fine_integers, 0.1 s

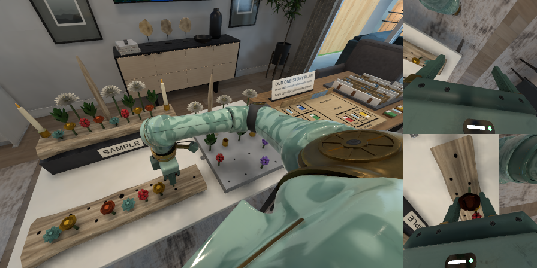R 385 -173 130, 0 0 -100, -94 33 0, 43. L 326 424 309, 0 0 -100, 0 100 0, 110. Base. Head -43 44. Camera 106 -56 606, 52 -49 -70, -68 -73 0
38506,-17321,12967,-18130,25598,26,4268,32616,42394,30893,11,-31393,32,11000,0,0,0,-7533,7731

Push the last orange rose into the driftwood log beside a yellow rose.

38263,-17741,11775,-18124,25600,39,3878,32609,42370,30904,12,-31393,29,11000,3,0,0,-7520,7733
